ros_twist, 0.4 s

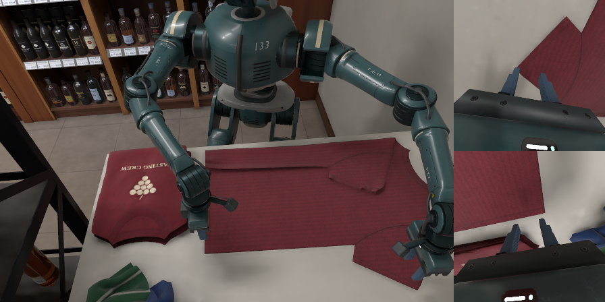R 564 -6 874, -1 -1 -100, 96 30 -1, 40. L 545 520 873, 0 -1 -100, -96 -29 0, 40. Base. Camera 982 224 1678, -64 -22 -73, -26 96 -6

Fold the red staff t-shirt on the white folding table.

right_twist: {linear: {x: 0.003, y: 0.028, z: -0.011}, angular: {x: 0.01, y: -0.01, z: 0.05}}
right_gripper: {position: 0.040}
left_twist: {linear: {x: -0.013, y: 0.026, z: -0.011}, angular: {x: 0.00, y: 0.00, z: 0.04}}
left_gripper: {position: 0.040}
cmd_vel: {linear: {x: 0.000, y: 0.000}, angular: {z: 0.000}}
